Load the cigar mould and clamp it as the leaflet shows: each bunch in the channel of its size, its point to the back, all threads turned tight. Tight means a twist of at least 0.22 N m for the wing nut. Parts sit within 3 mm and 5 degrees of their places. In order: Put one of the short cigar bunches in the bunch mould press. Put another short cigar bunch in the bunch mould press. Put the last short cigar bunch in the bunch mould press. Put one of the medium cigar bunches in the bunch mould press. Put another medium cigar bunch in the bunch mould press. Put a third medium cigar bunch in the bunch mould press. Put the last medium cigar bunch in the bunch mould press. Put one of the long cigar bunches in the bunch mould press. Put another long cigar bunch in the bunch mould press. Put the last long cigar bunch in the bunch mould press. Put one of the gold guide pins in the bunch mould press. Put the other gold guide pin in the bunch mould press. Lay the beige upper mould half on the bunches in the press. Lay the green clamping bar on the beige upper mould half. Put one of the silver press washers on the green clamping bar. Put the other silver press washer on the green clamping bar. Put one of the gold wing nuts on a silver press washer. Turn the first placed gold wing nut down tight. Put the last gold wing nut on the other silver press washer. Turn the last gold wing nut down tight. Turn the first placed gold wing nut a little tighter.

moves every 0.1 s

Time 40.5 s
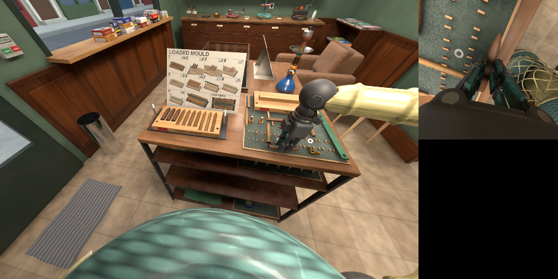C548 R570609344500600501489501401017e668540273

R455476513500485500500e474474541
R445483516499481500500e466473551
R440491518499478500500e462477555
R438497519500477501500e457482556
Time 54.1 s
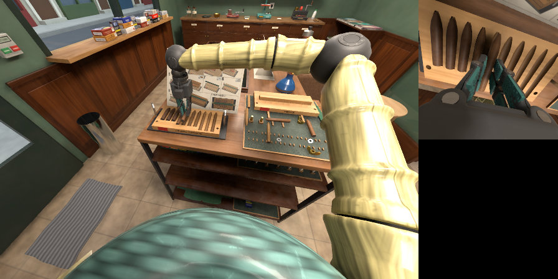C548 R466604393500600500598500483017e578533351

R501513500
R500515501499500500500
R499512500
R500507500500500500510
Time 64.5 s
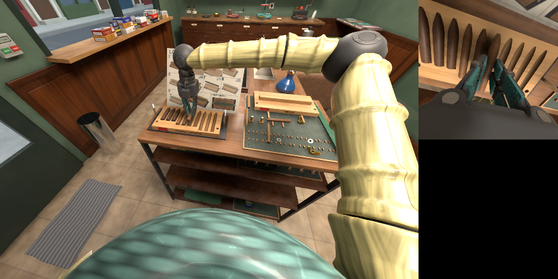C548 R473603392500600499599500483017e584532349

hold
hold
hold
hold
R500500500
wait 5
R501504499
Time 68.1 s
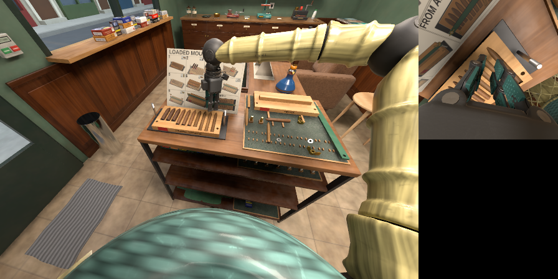C548 R500600399497600499523500403020e603522338

R542499506500552502500
R542500505501552502500
R543499504501552501500
R542499503501551500500
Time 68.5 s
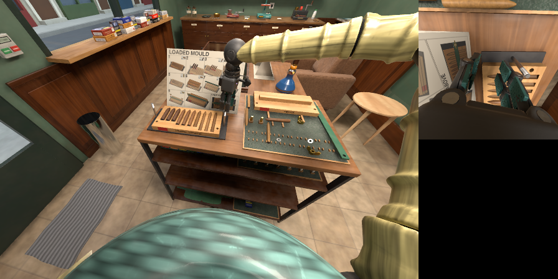C548 R519600401495600503446500416042e614516328

R542499502501552500500
R542499500502551501500
R543499499502552500500
R542499498502552500500
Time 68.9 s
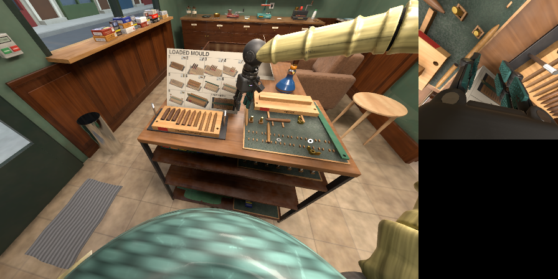C548 R538600401498600508402500479042e621508317

R541499497502552499500
R542499496502551499500
R543499494502552499500
R542501492501552499500
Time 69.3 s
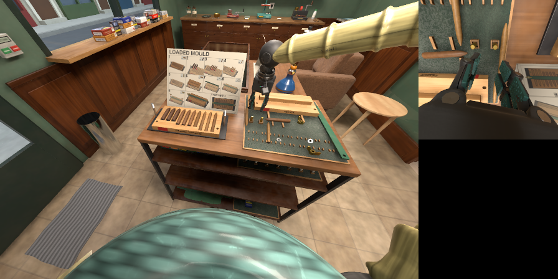C548 R557600399506599509416500555042e624500307

R541502492501551498500
R539502491501550498500
R537502490500549498500
R532503491500541498500
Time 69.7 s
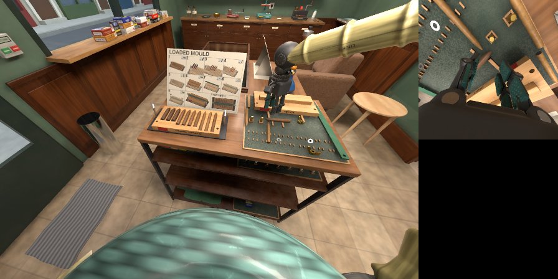C548 R575601395512599503478500598042e624493301

R524503493500531498500
R514501496500519498500
R506500498500509499500
R502500499
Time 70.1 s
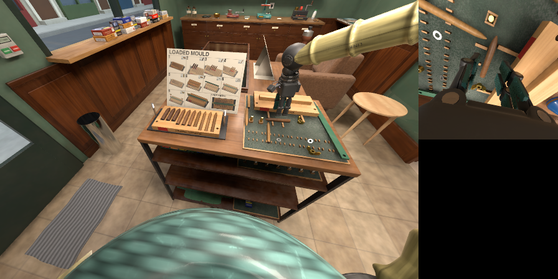C548 R582602393514599499511500599042e623491299

hold
hold
hold
hold
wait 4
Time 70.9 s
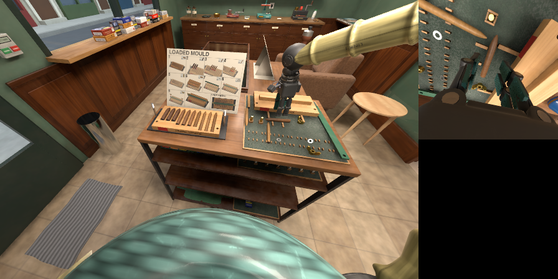C548 R582602393514599499511500599042e623491299

R502507500500501500485
R504515500
R505523500
R505527499500501500500
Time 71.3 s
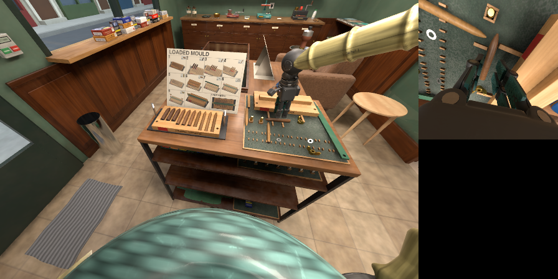C548 R584608393514599498512500599027e623493301

R503522499
R502513500500500500500
hold
R500501499
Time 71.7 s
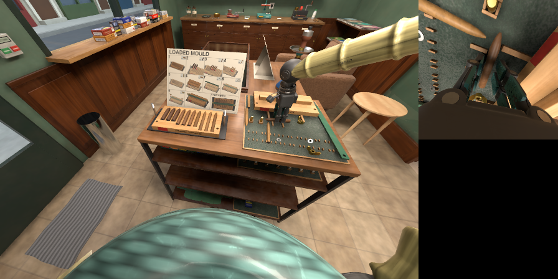C548 R585615393514599498513500599027e624495303

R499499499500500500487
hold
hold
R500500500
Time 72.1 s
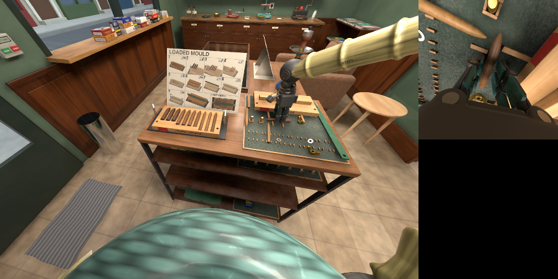C548 R585614393514599498513500599027e624495303

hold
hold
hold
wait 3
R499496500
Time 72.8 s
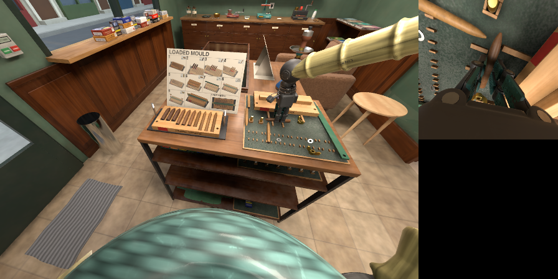C548 R585615393514599498513500599017e624495303

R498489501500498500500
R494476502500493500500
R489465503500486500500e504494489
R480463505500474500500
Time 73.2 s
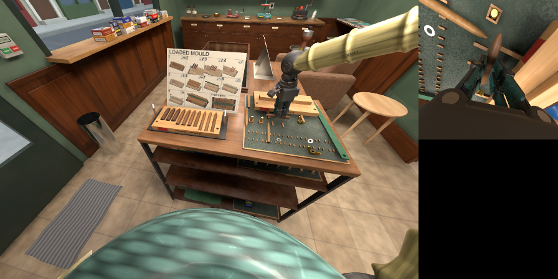C548 R582605394514599500501500600018e624493300

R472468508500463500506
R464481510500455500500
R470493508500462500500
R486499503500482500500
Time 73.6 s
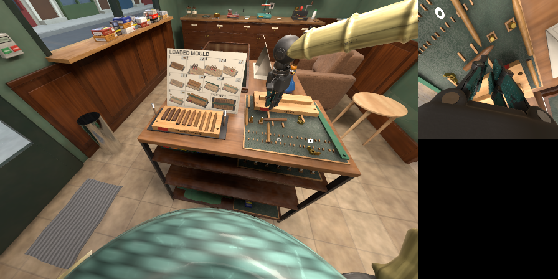C548 R570596397512599508446500584014e625494301

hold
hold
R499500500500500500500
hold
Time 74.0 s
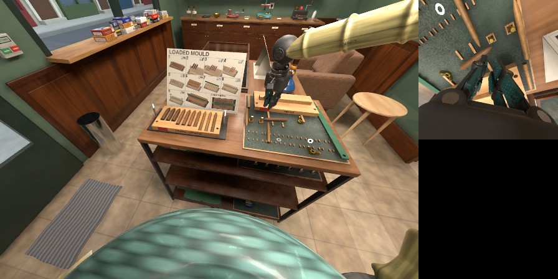C548 R569596398512599508443500582014e625495301

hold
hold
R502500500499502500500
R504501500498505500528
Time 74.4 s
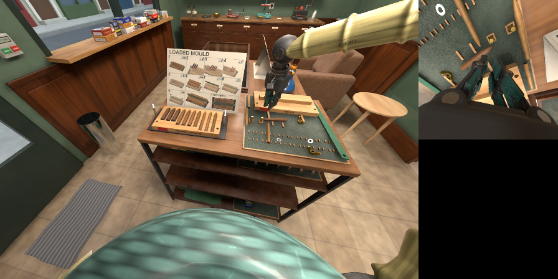C548 R569596398512599508444500583014e625495301

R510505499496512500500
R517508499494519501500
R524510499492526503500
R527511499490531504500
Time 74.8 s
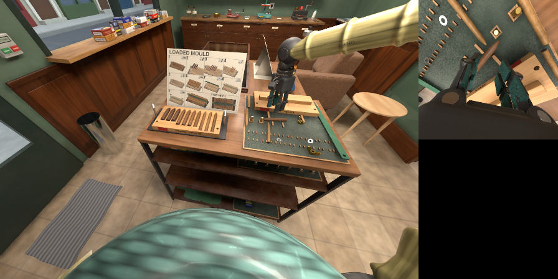C548 R576599397510599496468507595042e625496303

R525510499491528504500
R520508499493523504500
R512505499496515503500
R506502500498507501500
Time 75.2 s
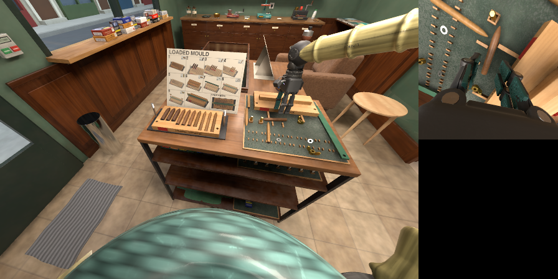C548 R585603397500599483502517599042e628501304

hold
hold
hold
hold
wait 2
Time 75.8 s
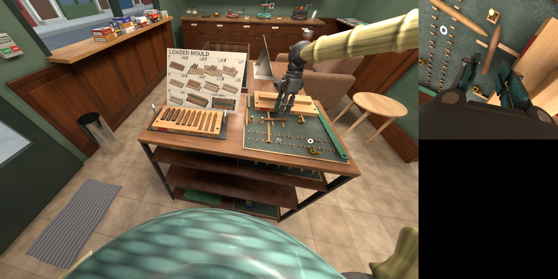C548 R585603397500598482503518598042e628501304

hold
R500507498500501500485
R500515497
R500522496
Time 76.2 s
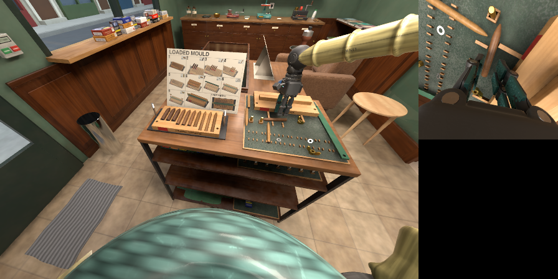C548 R586606396500598482504518598028e628502305

R500525496501500501500
R500520496
R500512497
R499505499
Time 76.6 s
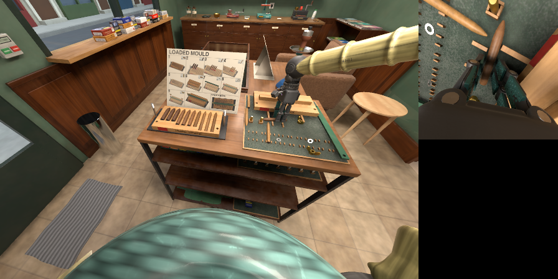C548 R586615395499599483504517598027e630505306

hold
hold
R500500499500500500487
hold
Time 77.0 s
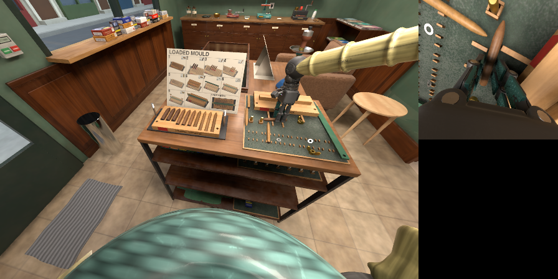C548 R586615395499599483504517598020e630505306

hold
R499499500
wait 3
R499496500
R498490500500499500500
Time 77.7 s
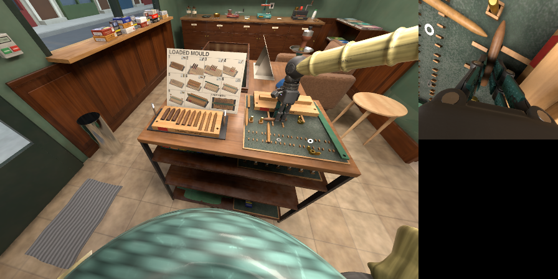C548 R585614395499599483504517598017e630504306

R494477501500493500500
R489467503500486500500
R479465505501475500500
R470470506501464500500
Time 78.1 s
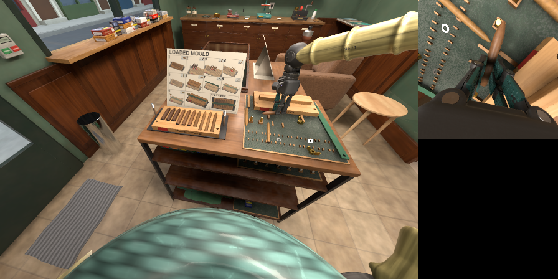C548 R580602396502599484482516597017e627501305

R464482507501456500500
R460493507501452501500
R458499506501450501500
R458500505501449502500
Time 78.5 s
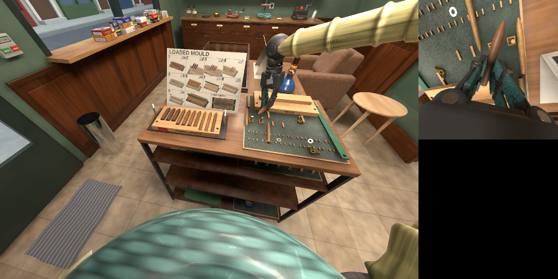C548 R564597399511599491422514561017e621501311

R458500503501449503500
R459500502501450503500
R458501501500449502500
R457500501499449502500e496516516
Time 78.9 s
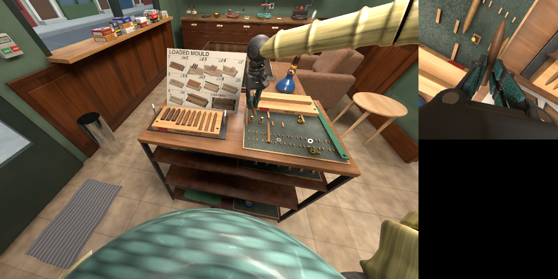C548 R545597400511599501401511489017e618505317

R457500499499449503500e496517516
R458500497499449503500e495515515
R458500496499449502500
R458500495498449502500
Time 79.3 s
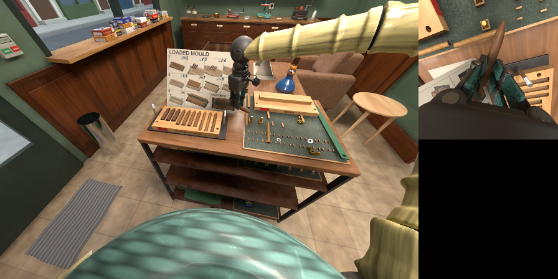C548 R529598399506600505431508429017e615512324

R458501494497449501500
R458501493498448501500
R458502491498449501500
R459503490498449500500
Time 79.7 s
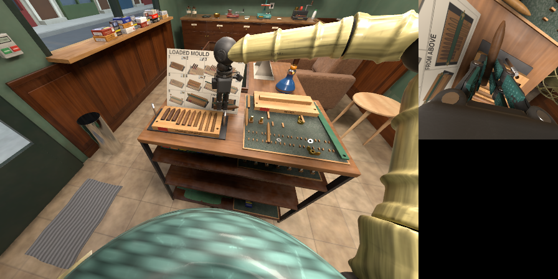C548 R510598397501600505502505400017e609518333

R460505489498449500500
R460507488497449500500
R461509487498450499500
R463510487499453499500
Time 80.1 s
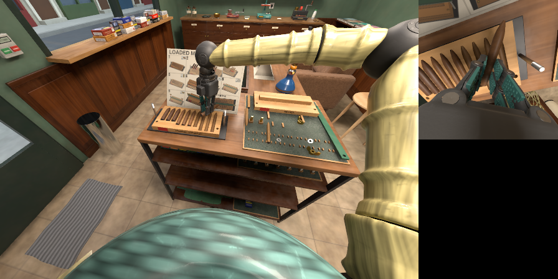C548 R493600392499600501572501430017e599526341

R469508488499460499500
R476506491499469499500
R486503494500481500500e490509507
R493502497500492500500e496507504
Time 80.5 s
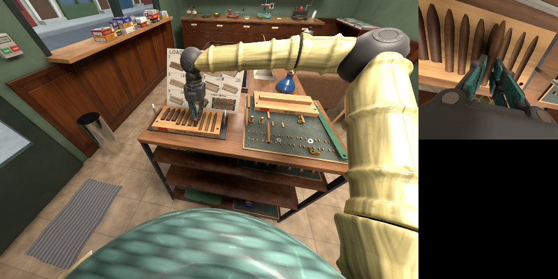C548 R480604387501600499598499478017e591531346

R498500499500497500500
hold
hold
hold
hold
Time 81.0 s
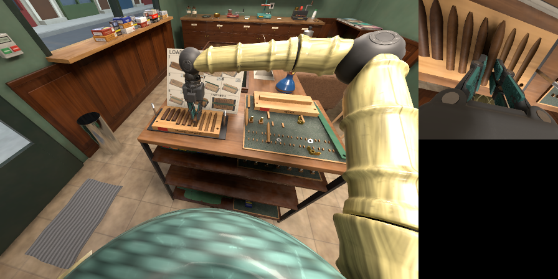C548 R479604387501600499598499483017e591531347

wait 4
R500504499
R501508499
R501512499
R500513499500500501500
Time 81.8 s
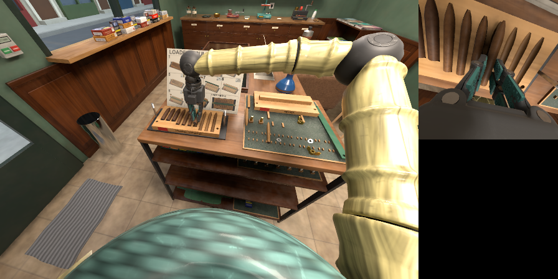C548 R480607386501600499598499482017e591533347

R500511499
R500507499500500500510
R500502499500500500503
hold
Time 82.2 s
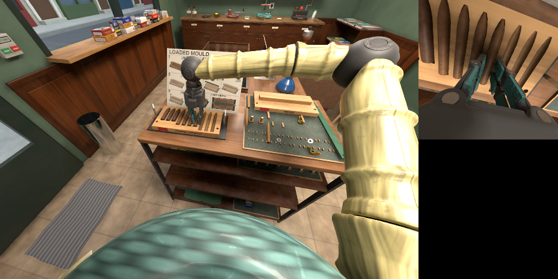C548 R480610386500600499598500482022e592534347

R500500500
hold
hold
hold
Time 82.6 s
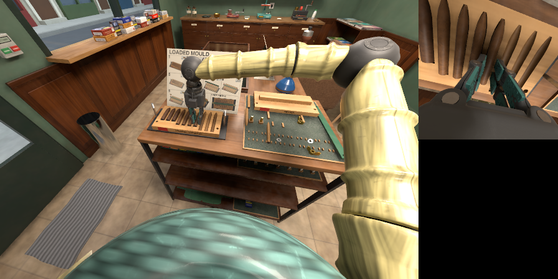C548 R480610386500600499598500482020e592534347

hold
R500497500
R501492499
R506486494
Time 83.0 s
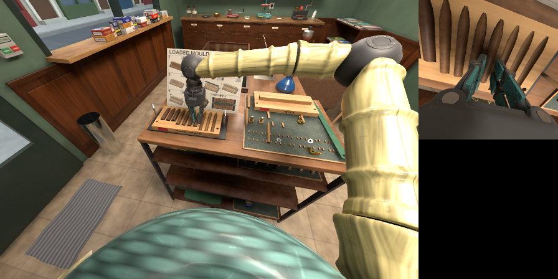C548 R480608386500600499598500482020e592534347

R513482487
R526486479500501500500
R538492472500502500522
R548497469500502500500
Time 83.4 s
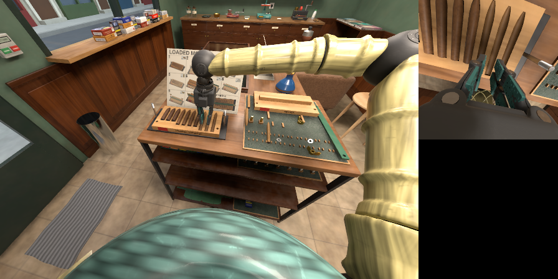C548 R493603376499600500598501481027e604529340

R555499469500502499500
R561499473499502499500
R564500479
R566501488499502499500e555513460
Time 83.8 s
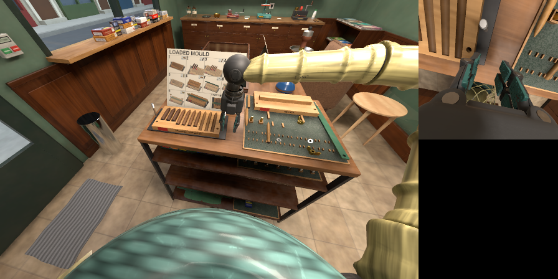C548 R520603365500600500598501479042e628530325

R566500496499502499500
R566500505499502499500
R566500512500502499500
R563500518500502499500
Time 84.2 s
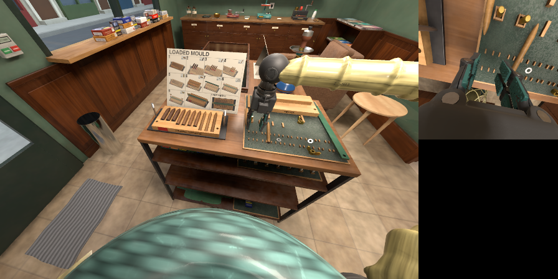C548 R548602368499600501597501476042e649536307

R558500522499502499500
R547500522
R535501519500501499500e510509489
R521501512e505506495
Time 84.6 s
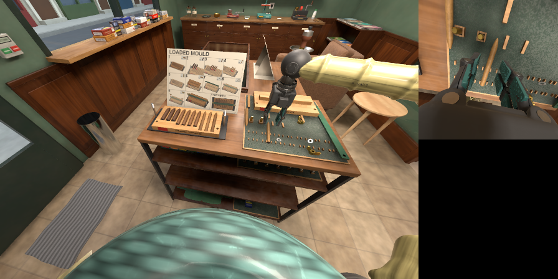C548 R567603376499600500597501474042e657541297

R510500507e502503498
hold
R500500501
hold
hold
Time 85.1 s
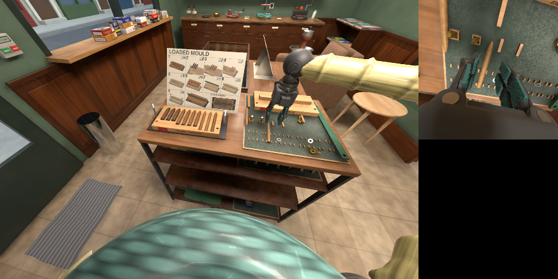C548 R568602378500600500597500474042e657541297

hold
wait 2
R498506499500501500482
R497514499
R497523499
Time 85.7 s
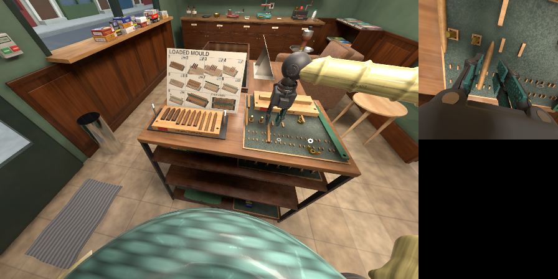C548 R568605377500600500596500473024e657542297

R498527499
R498521499
R499512499
R499505500
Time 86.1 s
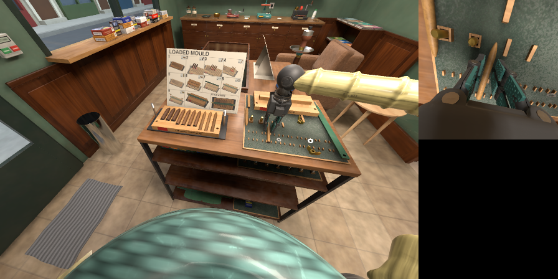C548 R567614377500600500596500473024e657545298

hold
R500500500
R500500499500500500487
hold
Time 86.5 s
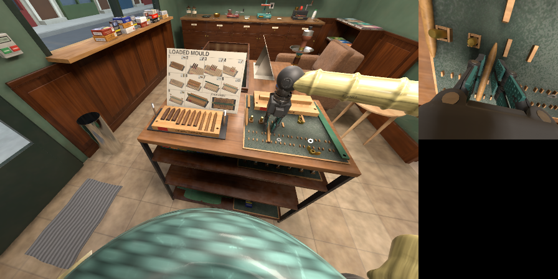C548 R567615377500600500596500473024e657545298

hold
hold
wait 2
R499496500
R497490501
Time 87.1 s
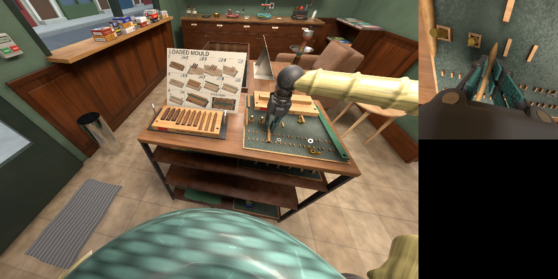C548 R567614377500600500596500473014e657545298

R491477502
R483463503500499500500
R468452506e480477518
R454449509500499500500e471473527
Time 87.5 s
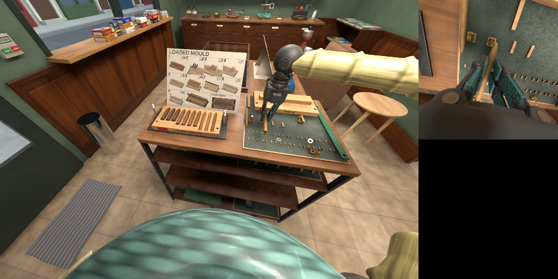C548 R559600379500600500597500474014e652538303

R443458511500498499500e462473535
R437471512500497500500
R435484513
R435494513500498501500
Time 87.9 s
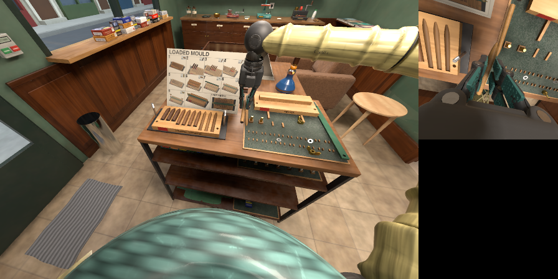C548 R534586384501600500597499477015e634527318

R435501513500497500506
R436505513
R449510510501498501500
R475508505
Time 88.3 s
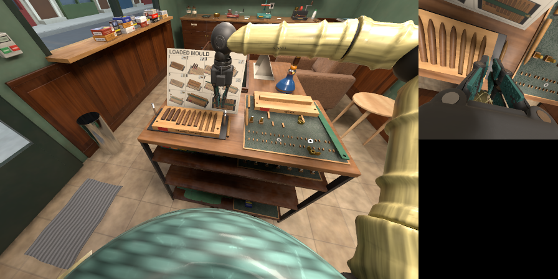C548 R508588389501600499598499480011e613524333

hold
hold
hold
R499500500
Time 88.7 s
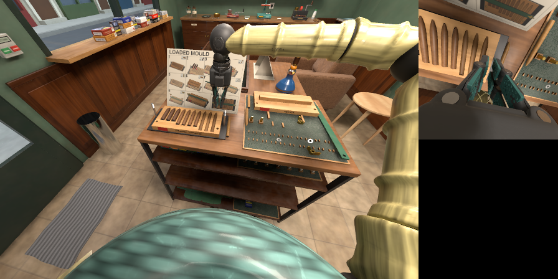C548 R506589389500600500598500481011e612525334

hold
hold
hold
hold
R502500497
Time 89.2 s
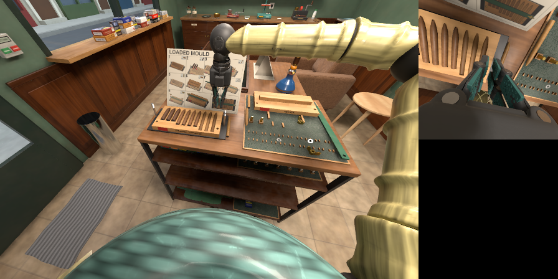C548 R506589389500600500598500481011e612525334

R505500491500500500489
R511499480
R516500471500499500500
R518503469
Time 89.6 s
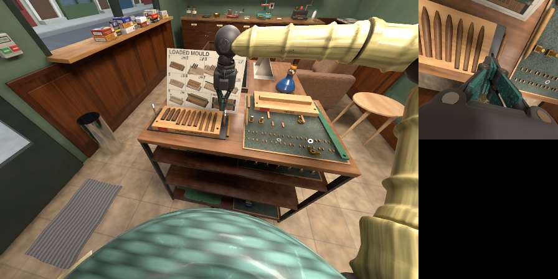C548 R510589383500600500598500481000e619524329

R516509472
R510523482499499499500
R505537492
R501543498
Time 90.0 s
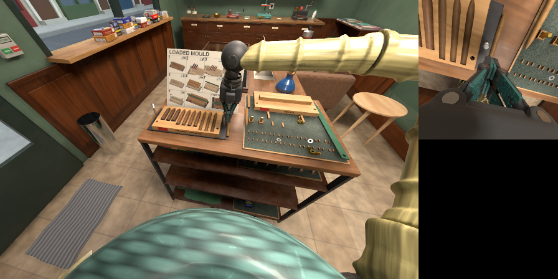C548 R516598373501600500598499482000e625528326

R500542499
R499529499
R500516500
R500508500
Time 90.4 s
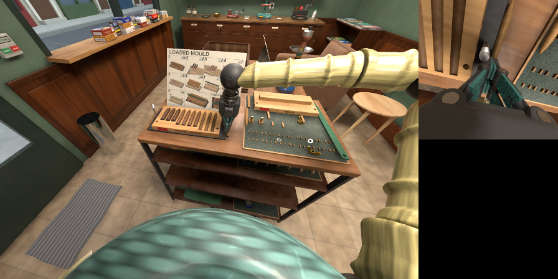C548 R516611373501600500598499482000e625533329

R500507500
R500506500
R499504500
R499503500
